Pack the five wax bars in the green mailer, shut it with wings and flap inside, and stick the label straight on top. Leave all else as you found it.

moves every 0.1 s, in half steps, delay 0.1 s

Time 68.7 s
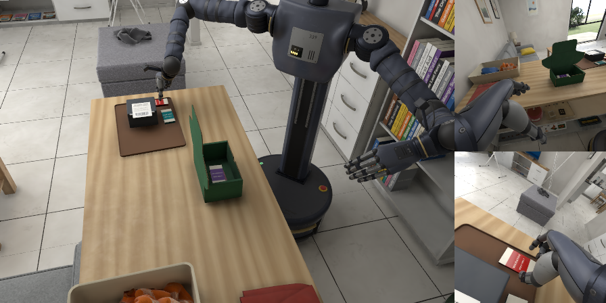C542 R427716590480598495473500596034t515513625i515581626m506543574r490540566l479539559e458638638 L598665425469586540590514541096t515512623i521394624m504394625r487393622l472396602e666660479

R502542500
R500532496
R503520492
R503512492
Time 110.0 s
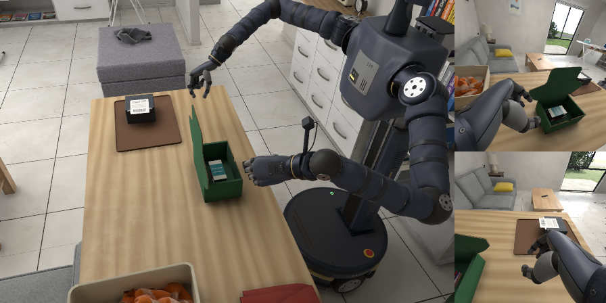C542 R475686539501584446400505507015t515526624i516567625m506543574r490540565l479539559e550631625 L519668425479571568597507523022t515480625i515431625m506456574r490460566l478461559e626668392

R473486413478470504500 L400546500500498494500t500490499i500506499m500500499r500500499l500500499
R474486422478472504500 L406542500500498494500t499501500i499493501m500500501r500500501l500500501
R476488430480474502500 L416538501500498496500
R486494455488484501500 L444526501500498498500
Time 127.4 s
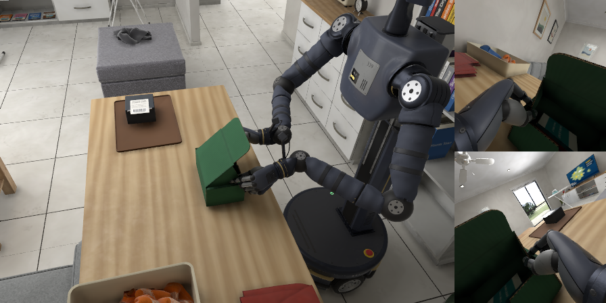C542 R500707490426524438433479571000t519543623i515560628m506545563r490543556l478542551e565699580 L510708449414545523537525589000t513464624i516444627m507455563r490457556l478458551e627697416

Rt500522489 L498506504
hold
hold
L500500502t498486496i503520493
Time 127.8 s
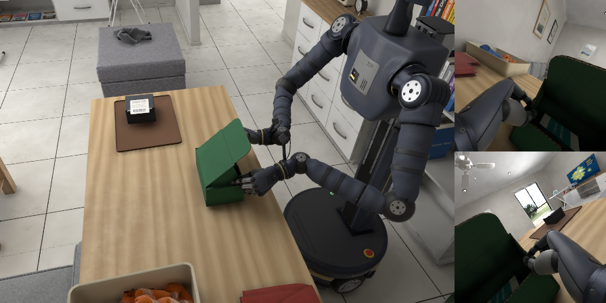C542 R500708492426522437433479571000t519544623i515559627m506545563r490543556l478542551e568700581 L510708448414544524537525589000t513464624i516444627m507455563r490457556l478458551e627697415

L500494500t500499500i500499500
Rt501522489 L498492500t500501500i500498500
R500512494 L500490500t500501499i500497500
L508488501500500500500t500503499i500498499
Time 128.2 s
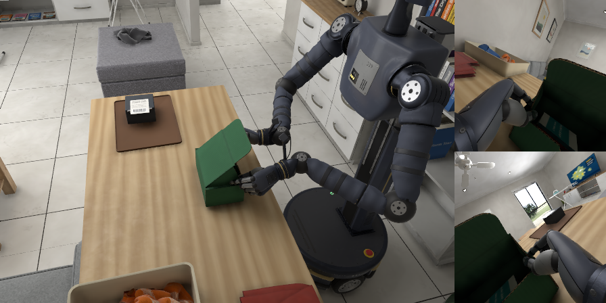C542 R500708492426522437433479571000t519544623i515559627m506545563r490543556l478542551e568700581 L510707448414545525539524589004t513467625i515441627m507455563r490457556l478458551e627696414

Rt502524488 L520482504500496502500t500507499i499492498m500500502r500501502l500501501
L535478509498498502500t501508500m500503504r500504503l501503503
R502508500i507468484 L544474506496502498500t502504500i500495498m500501504r500501505l501502505
L533462485493510487500t501498500m500502505r500501504l500501503e516456449
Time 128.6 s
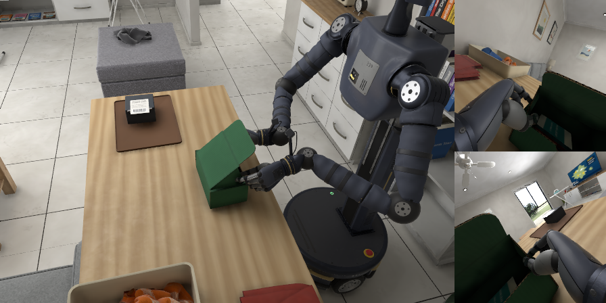C542 R500709492426522436432479571000t519543623i516557627m506545563r490543556l478542551e568700581 L515704449414545524538525589014t513473624i515433626m507456565r490459558l478460552e630696413

L519448463490520479500t501496500i500502499m499500507r500499505l500500502e506424422
Rt503525487i506470485 L510442453486524475500i500503501l500500502e505406418
L508442452484526475500r500500503e504400426
L505442458484526475500l501500502e503400438
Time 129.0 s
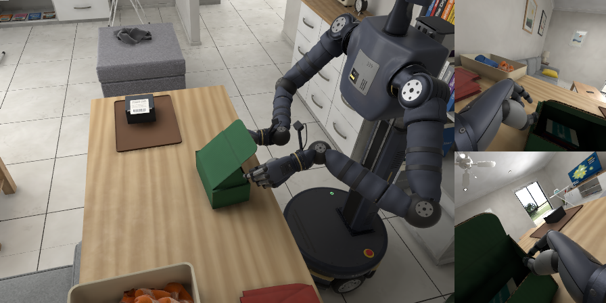C542 R500709492426522436432479571000t519543623i516556627m506545563r490543556l478542551e568700582 L521694443424557530551526582011t515471624i515433625m506457573r490459563l478461556e633682400

L501446464486524475500i500502500r500500502
L494446475486524475500r500501501l500500502
L487448487486524473500
L478450498486524473500l500500501
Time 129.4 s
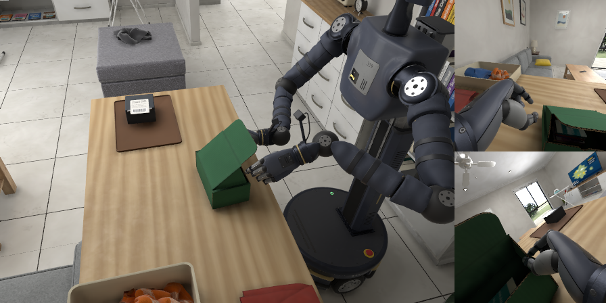C542 R500709492426522436432479571000t520543623i516557627m506545563r490543556l478542551e568700582 L521681435445576535572522566009t515470624i515435625m506457573r490460566l479461559e632663389

Rt504525487i506470486 L473452508486524475500m500500501
L468454517484524475500
L466456521484524475500
L466456525486526475500
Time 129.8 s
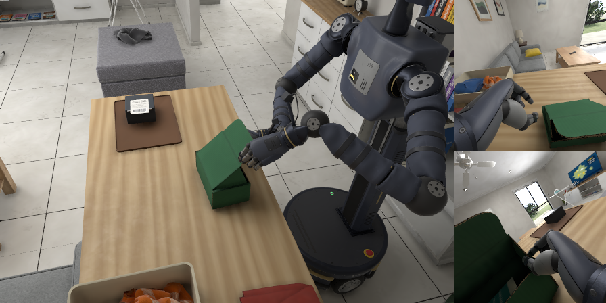C542 R500709492426522436432479571000t520543623i516557627m506545563r490543556l478542551e568700582 L516671437468588534586513549009t515470624i515435625m506457574r490460566l478461559e620656389

L465458533486526475500
L462468553486522477500
L458482573486520479500
L461504587489516483500
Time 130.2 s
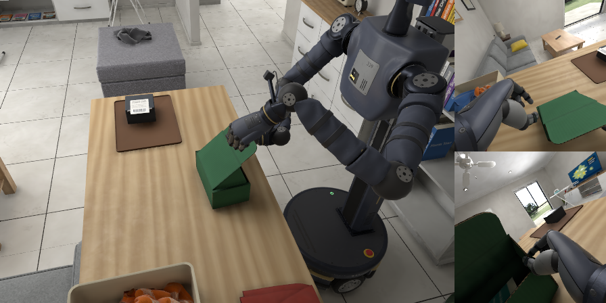C542 R500709492426522436432479570000t521543623i516557627m506545563r490543556l478542551e568700582 L509663446491595528595500532009t515470624i515435625m506457574r490460566l478461559e600650396

L466518594493508489500e431494557
L470526594497506494500e441496555
L472526592496506496500
Rt505525487 L475524586496504496500
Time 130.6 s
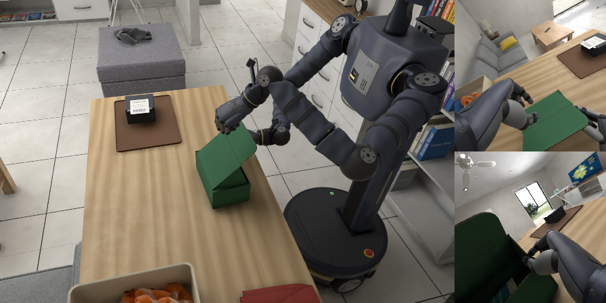C542 R500709492427522436432479570000t521543623i516557627m506545563r490543556l478542551e568700582 L502667467501597524597493525009t515470624i515435625m506457574r490460566l478461559e584648409

L478520574498504496500
L486512543
L495504512
hold
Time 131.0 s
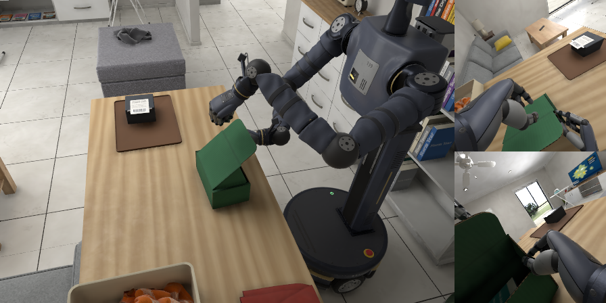C542 R500709492427522436432479570000t521543623i516556627m506545563r490543556l478542551e568700582 L499670479504597522597491523009t515470624i515435625m506457574r490460566l478461559e575649420

hold
L508504495500492500500t501505500i500496500
L517508493500484500500t501513500i500487500
Ri506471487 L522518496500486500500t500519500i500482500
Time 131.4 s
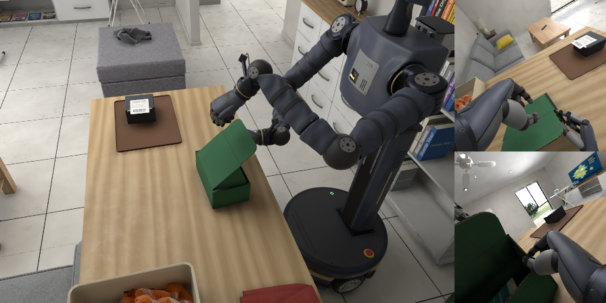C542 R500709492427522436432479570000t522543623i516556627m506545563r490543556l478542551e568700582 L499670479503597523596491525011t515471624i515435625m506457574r490460566l478461559e575649419

L528526500498492502500
L530530504495496508500
L529530508495500516500
Rt505526486 L529532510492500525500i500499500
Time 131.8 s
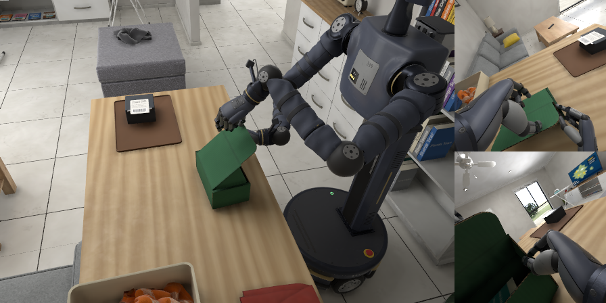C542 R500709492427522436432479570000t522543623i516556627m506545563r490543556l478542551e568700582 L506676479497598520595496532038t515490624i515417625m506457574r490460566l478461559e578653417

L527532508489500533500
L523534508489500535500e525528484
L517540507489500535500
L510540505487500535500
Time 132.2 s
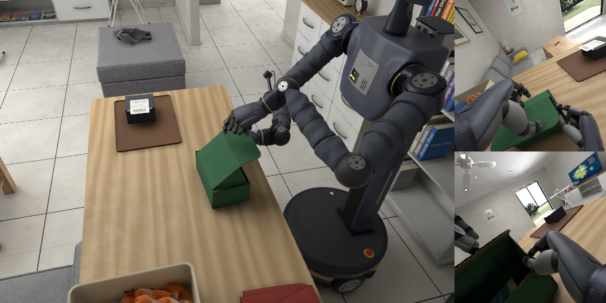C542 R500709492427522436432479570000t521543623i516556627m506545563r490543556l478542551e568700582 L510682481473595513592522532037t515489624i515416625m506457574r490460566l478461559e584659413

L506538502487500535500t500502501
L504528502489500535500
L504518502489500533500t500503500
L504512500489500533500e516522499
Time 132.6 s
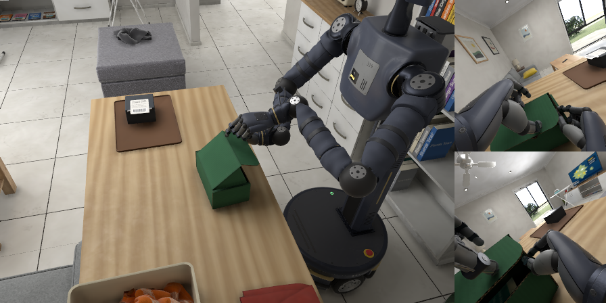C542 R500709492427522436432479570000t521543623i516556627m506545563r490543556l478542551e568700582 L511688481449586505583548528037t515489625i515416625m506457574r490460566l478461559e589667412

L504512500489500533500
L504514500489500533500
L500516500489500531500
L492522497492500521500
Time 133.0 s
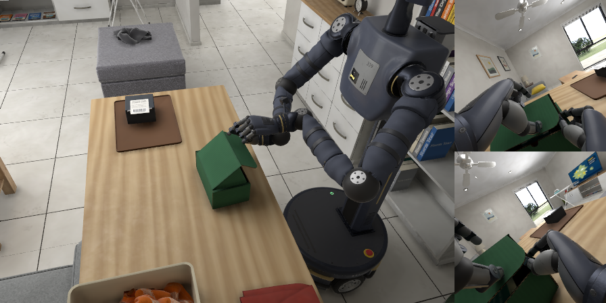C542 R500709492427522436432479570000t522543623i516556627m506545563r490543556l478542551e568700582 L512689481430571499569569524038t515490624i515416625m506457574r490460566l478461559e593672412

L482528495495500512500t500503500
L475528492e498504506
L475524492e494498503
Rt506526486i506472487 L482516495
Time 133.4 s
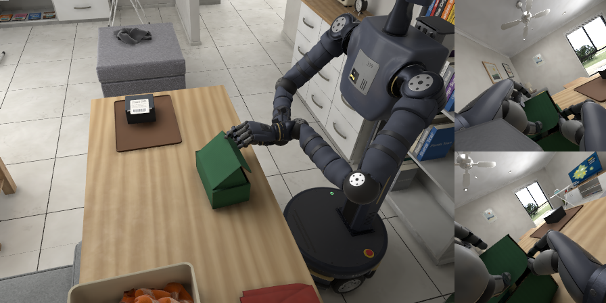C542 R500709492427522436432479570000t522543623i516556627m506545563r490543556l478542551e568700582 L509693480424565497563574521039t515491624i515416625m506457574r490460566l478461559e594675413

L494506498
L510490503t500501500
L522478506
L523472508t500499500
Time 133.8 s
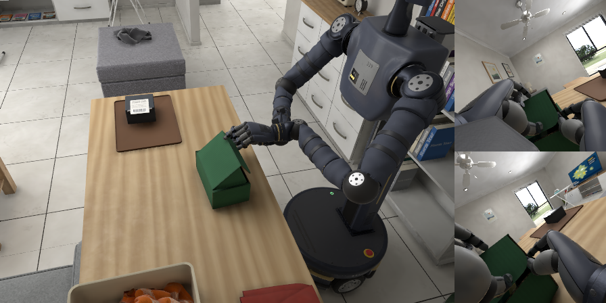C542 R500709492426522436432479570000t522543623i516556627m506545563r490543556l478542551e568700582 L509694480424565497563574521041t515492624i515416625m506457574r490460566l478461559e594675413

L518474505
L508484503
L500494500t500498500
Lt499498500
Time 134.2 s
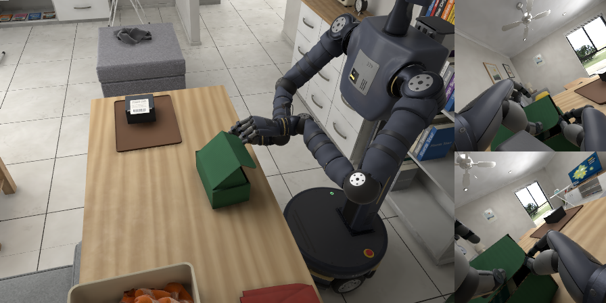C542 R500709492426522436432479570000t523543623i516556627m506545563r490543556l478542551e568700582 L513688481424565496563574521040t516492624i515416625m506457574r490460566l478461559e594674412

hold
Rt504521490i504479492 Lt499498500
R500502500t501507497i501493498
R502498500t500499500i500501500
Rt500498500i500502500
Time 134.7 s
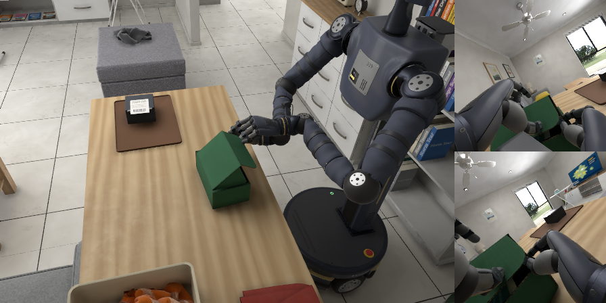C542 R500708492427522436432479570000t523543623i516557627m506545563r490543556l478542551e568700582 L513688481424565496563574521039t515490624i515416625m506457574r490460566l478461559e594674412

R500500500500496500500t500497500i500502500
R498500502500486500500t500496500i500503499e504500524
R496500504500474500500t496491501i499507499m500498503r500498503l501498502e510500543
R500496506500470500500t494492501i499506498m500499503r500499503l500499503e514498551
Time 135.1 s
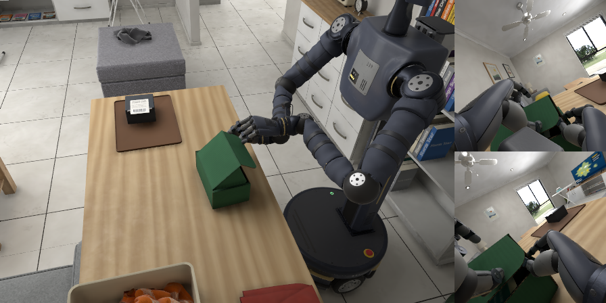C542 R500708492429523434430479568000t523540623i516560627m506545563r490543556l478542551e568700584 L513688481424565497563574521038t515490624i515416625m506457574r490460566l478461559e594674412

R505490510500470500500t494494501i499503499m500499507r500498506l500498506e513496555
R521488518500470500500i500499500m500500505r500499505e519496562
R532486527500470500500t498498500r500500504l500500503e526494570
R526484544500470500500m500500502r500500502l501500502e532488579 Lt500501501
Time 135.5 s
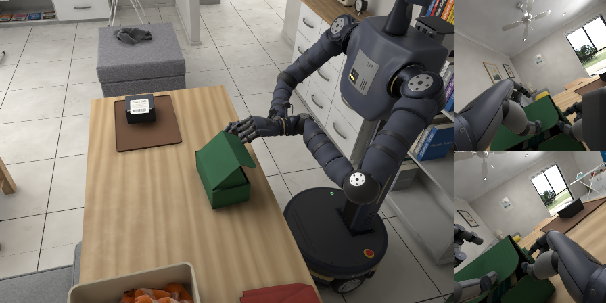C542 R503707493447523418415479549008t517531624i515565625m506543570r490541562l478539557e571699596 L513688481424565497563574521037t515489624i515416625m506457574r490460566l478461559e594674412

R511484557500472498500m500500502r500500502e529478581
R492488544508472497500m500500502e505466567
R480492520516470495500m500500502r500500502l500500501 Lt500501500
R476492500521472492500m500500502
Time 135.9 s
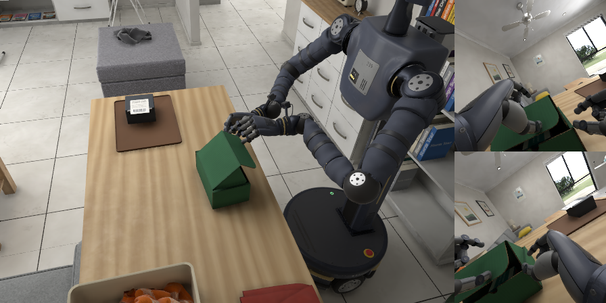C542 R506704503466526410406480529009t516530624i515564626m506543572r490541565l479539559e575695612 L513688481424565496563574521038t515489625i515416625m506457574r490460566l478461559e594674412

R475494490525474490500 Lt500502499
R475496486527474490500
R475496486527474490500
R477496484527474490500
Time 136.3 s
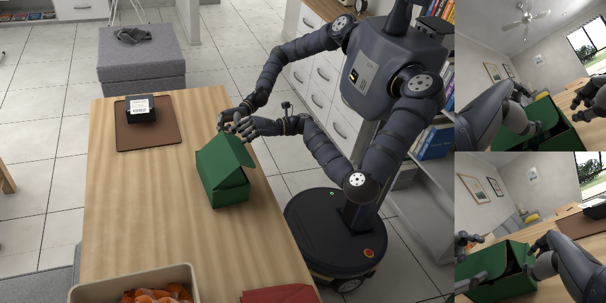C542 R502703501488543411402483505008t516530624i515564626m507543574r490541566l479539559e561679617 L512688481424565496563574521038t515490624i515416625m506457574r490460566l478461559e594674412

R477498484527474490500 Lt500502500
R477498484527472490500e429374466
R477496482527472490500
R476498480525476490500
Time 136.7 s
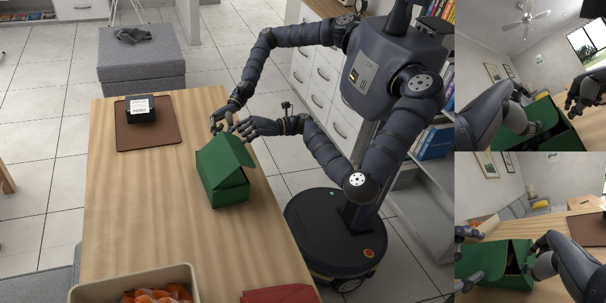C542 R498703498509560421402491482008t516530624i515564626m507543574r490541566l479539559e546656612 L512688481424565496563574521038t515490624i515416625m506457574r490460566l478461559e594674412

R478504480523480492500
R485510483514488495500 Lt500502500
R495518484
R504524494502500500500
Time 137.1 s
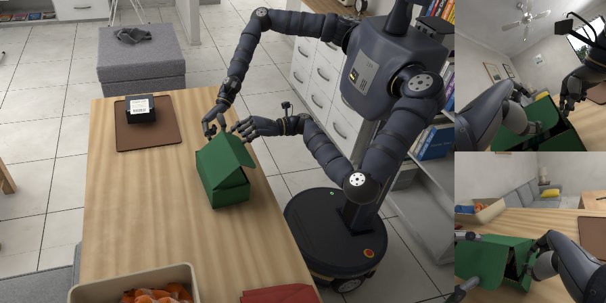C542 R494704494523570432405499468008t516530624i515564626m507543574r490541566l479539559e536633598 L512688481424565496563574521038t515490624i515416625m506457574r490460566l478461559e594674412

R506520504
R503516506t499500500
R504514502 L500502498
R502514504 L498502500
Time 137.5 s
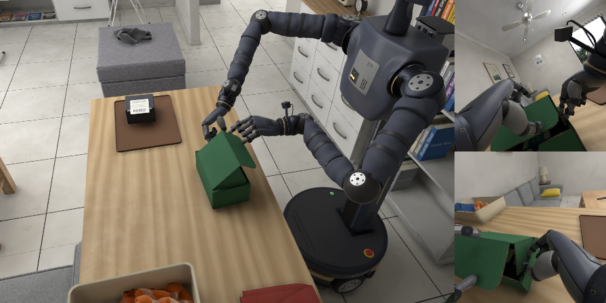C542 R494707493523570433405499467008t516531624i516564626m507543574r490541566l479539559e536636597 L513688481424565496563574521039t515491624i515416625m506457574r490460566l478461559e594674412

Rt498499500i499498499
hold
Rt497499501 L496508498t500501500
L492514497500502502500
